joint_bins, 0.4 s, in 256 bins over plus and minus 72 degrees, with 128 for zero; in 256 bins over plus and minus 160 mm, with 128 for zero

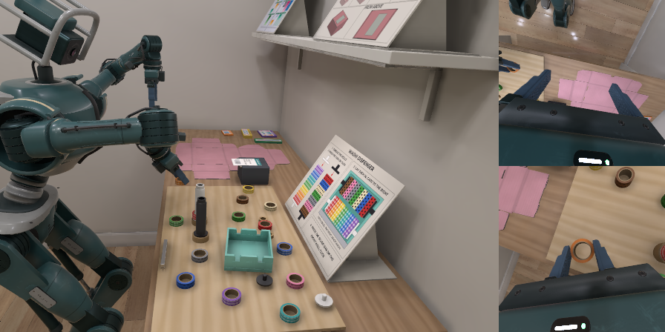R joints 100 13 -109 121 -127 66 90, 399 57 85, 50 29 -82, 50 -87 -1, 41. L joints 139 78 -101 123 -59 115 -129, 288 331 293, 0 0 -100, 0 100 0, 110. Torso joints 330. Base. Camera 414 -1104 581, 17 92 -36, 99 -16 7

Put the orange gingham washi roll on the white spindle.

142 142 137 132 151 155 151 76 128 128 128 128 128 128 128 255 128 128 128 128
